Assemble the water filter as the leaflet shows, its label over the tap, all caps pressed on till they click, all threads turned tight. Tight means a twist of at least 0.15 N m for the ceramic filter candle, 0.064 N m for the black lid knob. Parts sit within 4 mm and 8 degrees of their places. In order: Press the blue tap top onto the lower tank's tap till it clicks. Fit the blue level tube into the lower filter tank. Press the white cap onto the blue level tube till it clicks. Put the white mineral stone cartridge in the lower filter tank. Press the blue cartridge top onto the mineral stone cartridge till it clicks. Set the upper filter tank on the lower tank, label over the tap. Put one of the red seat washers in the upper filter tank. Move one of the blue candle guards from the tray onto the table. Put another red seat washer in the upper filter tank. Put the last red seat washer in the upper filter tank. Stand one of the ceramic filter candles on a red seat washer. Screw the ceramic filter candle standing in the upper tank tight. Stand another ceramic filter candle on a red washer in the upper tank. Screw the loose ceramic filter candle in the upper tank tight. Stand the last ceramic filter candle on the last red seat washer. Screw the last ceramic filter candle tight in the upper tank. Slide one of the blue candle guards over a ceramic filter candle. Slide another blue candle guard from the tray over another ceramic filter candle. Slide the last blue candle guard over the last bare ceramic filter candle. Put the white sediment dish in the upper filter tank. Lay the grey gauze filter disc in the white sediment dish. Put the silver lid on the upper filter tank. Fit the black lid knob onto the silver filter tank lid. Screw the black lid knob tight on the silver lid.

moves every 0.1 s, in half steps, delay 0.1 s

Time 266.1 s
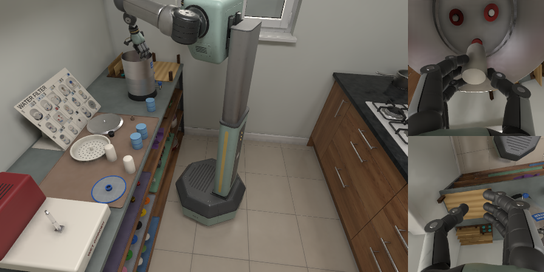C541 R472625682500600500482500402025t500477645i523521647m500521646r477520646e543542687 L402651630513598515425500566040t500526644i523480645m500469647r477479645e413558549

hold
hold
L502496492
L501496490
hold
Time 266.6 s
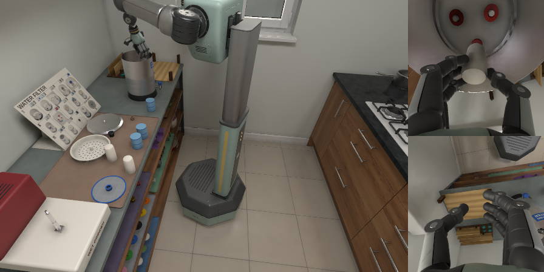C541 R472625682500600500482500402025t500477645i523521647m500521646r477520646e543542687 L402651630513598515425500566040t500526644i523480645m500469647r477479645e413558548

hold
hold
L500504498500500498500
L498512500498500496500
L496520500496500496500t500481494i500505499m500522493
L496524500496500496500
